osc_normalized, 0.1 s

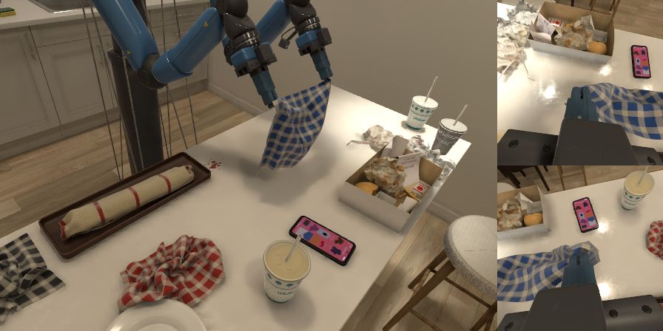R 634 -82 1210, 64 0 -77, 0 -100 0, 3. L 635 168 1208, 64 0 -77, 0 -100 0, 2. Base. Camera 1043 -650 1560, -49 61 -63, 73 67 9

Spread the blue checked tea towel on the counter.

[0.000, 0.000, 0.000, 0.000, 0.000, 0.000, 0.92, 0.000, 0.000, 0.000, 0.000, 0.000, 0.000, 0.93, 0.000, 0.000, 0.000]
